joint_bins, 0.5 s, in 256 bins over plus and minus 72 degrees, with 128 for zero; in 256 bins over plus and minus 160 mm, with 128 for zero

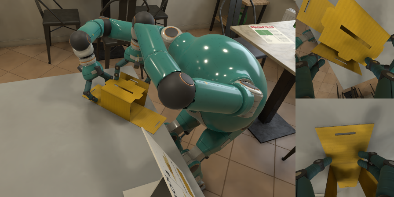R joints 115 67 -57 101 -66 95 34, 494 -117 14, -21 28 -94, -86 -50 4, 60, tips 0 -39 137, 12 38 138, -12 38 139. L joints 147 38 -68 107 -71 95 75, 386 -66 98, 12 -6 -99, 86 -48 13, 100, tips 0 59 145, 12 -57 147, -12 -58 147. Torso joints 237. Base. Camera 699 589 639, -39 -65 -66, -89 46 8

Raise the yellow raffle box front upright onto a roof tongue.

128 128 128 128 128 128 128 121 128 128 128 128 128 128 128 128 128 127 129 129 128 128 129 121 201 128 128 128 128 128 128 128 128 128 128 128 128 128
